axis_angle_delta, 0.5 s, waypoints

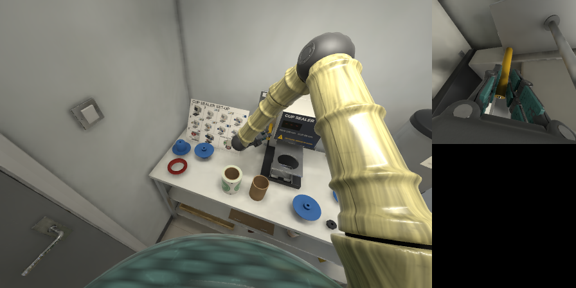R 851 -236 211, 64 -71 -29, -14 -47 87, 21. Base. Camera 129 6 847, 70 5 -72, 7 -100 0

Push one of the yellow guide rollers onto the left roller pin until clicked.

position: 1.2 -0.4 -0.1; rotation: 0.07 -0.70 0.71 0.7; gripper: 0.0
base: 0.0 0.0 0.0
